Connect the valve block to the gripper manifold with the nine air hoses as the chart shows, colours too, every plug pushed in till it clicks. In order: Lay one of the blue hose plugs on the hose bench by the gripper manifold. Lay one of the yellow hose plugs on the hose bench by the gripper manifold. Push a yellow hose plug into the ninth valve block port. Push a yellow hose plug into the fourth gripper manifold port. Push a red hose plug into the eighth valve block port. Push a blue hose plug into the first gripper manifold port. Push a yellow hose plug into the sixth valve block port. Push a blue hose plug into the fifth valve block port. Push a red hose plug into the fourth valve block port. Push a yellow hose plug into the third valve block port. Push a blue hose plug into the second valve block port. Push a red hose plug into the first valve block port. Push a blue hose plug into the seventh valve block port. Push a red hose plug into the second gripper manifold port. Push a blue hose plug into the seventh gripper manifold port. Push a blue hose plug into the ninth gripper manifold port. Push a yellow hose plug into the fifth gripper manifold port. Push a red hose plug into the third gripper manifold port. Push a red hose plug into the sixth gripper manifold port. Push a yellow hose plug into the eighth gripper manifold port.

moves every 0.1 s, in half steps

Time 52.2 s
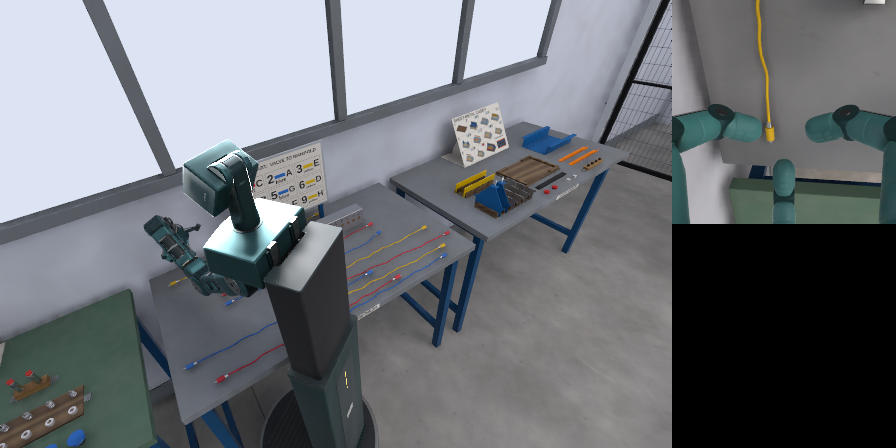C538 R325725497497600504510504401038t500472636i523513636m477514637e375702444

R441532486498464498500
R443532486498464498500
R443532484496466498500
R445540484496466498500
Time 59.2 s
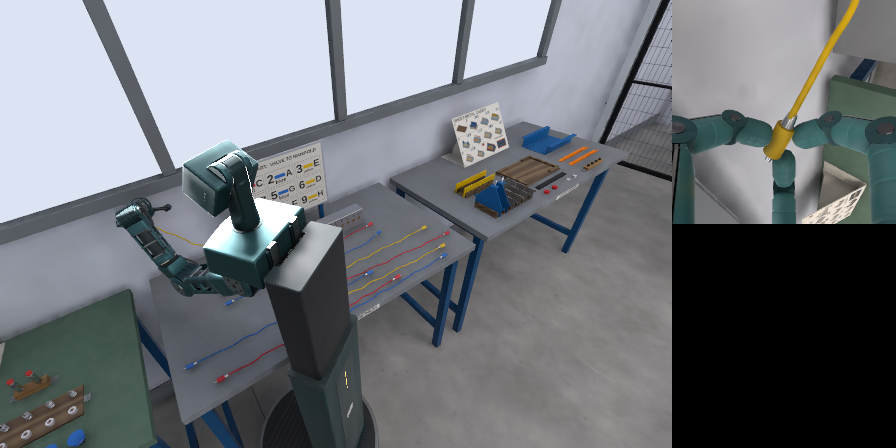C538 R303672490444573538488538408018t500481636i514508636m486508636e363693437

R508402503500520532500i500498500m501497499
R510400503498520532500i500498500m501497499
R512398503498518532500i500498500m501497499
R512396505498518532500i500498499m501497499
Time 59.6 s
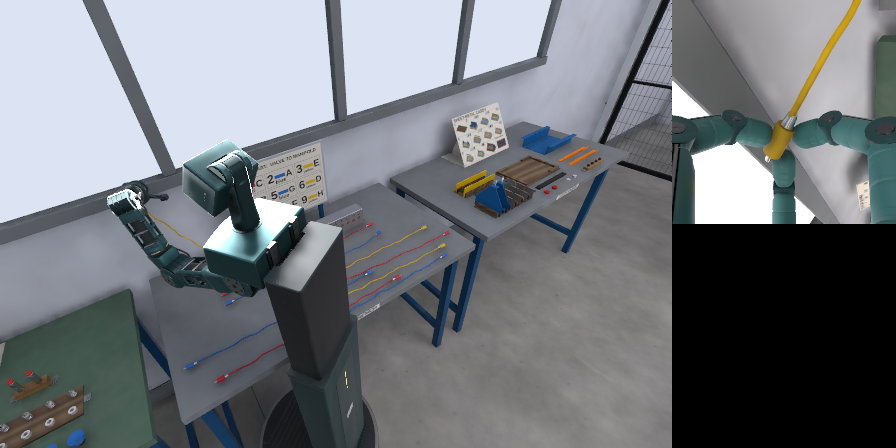C538 R305649491434559547466532412018t500481636i514508636m486508636e359682438

R512394505496516532500i500498499m501497499
R512396503496514532500i500498499m501497499
R514402503496514530500i500498500m501497499
R512408503496512528500i500498500m501497499
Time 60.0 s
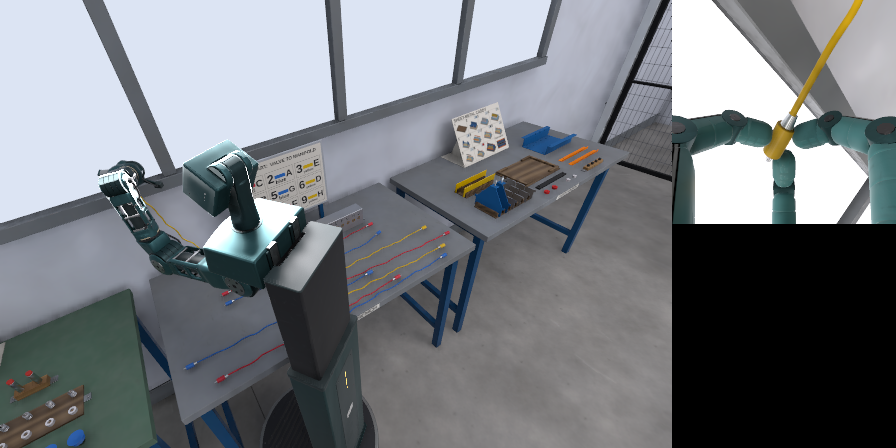C538 R308626492427544553450519416018t500481636i514508636m486508636e355668439

R508412503498510526500i500498500m501497499
R506418500498508524500i500498499m501497499
R506424498500506522500i500498499m502497499
R504430498501504520500i500498499m502497499
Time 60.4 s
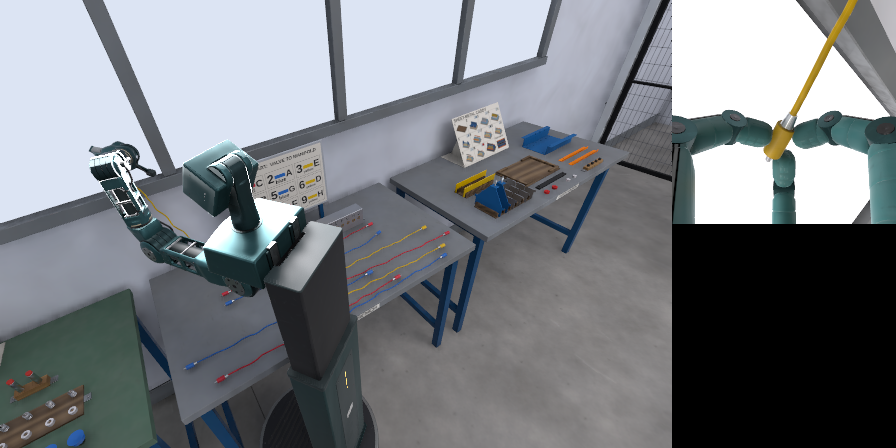C538 R309608492424531557442507419018t500481636i514508636m486508636e354656440

R502436498501502518500i500498500m502497499
R502442496503502514500i500498499m501497498
R500446494503502512500i500498499m502497498
R498448494505502512500i500498499m502497498
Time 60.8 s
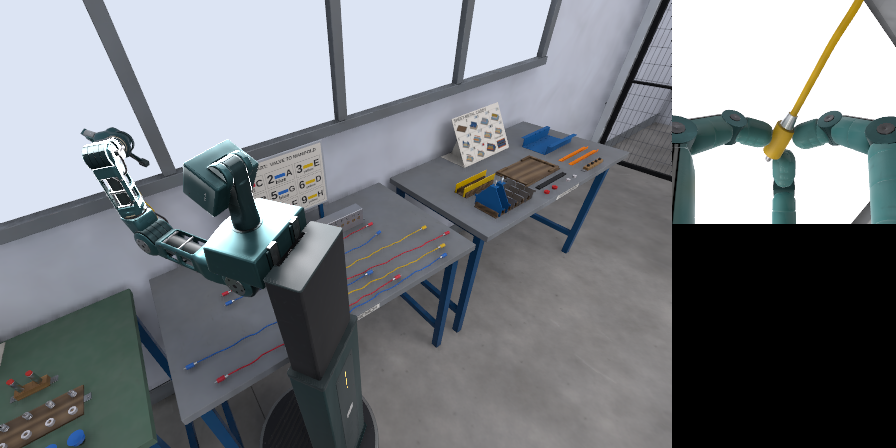C538 R310594492422521559440502420017t500481636i514508636m486508636e354648439

R497452492505500510500i500498500m501497499
R497460488505498508500i500498500m501497499
R501464484506498506500i500498500m501497499
R506468478506498506500i500498500m502497499
